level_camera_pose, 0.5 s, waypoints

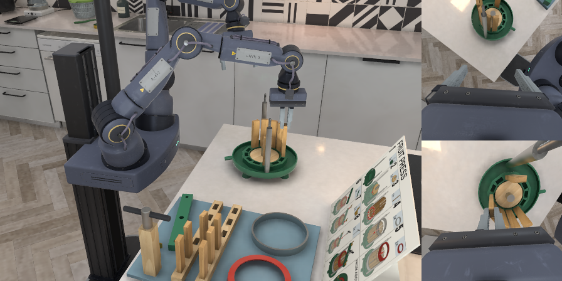R 236 628 1222, 0 100 1, -100 0 4, 10. L 99 514 1475, 10 91 -39, -97 -1 -26, 110. Base. Camera 789, -1 49 87, 100 1 0
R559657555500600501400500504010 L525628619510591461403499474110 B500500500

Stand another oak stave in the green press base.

R559660555500600501400500504022 L525628619510592461403500474110
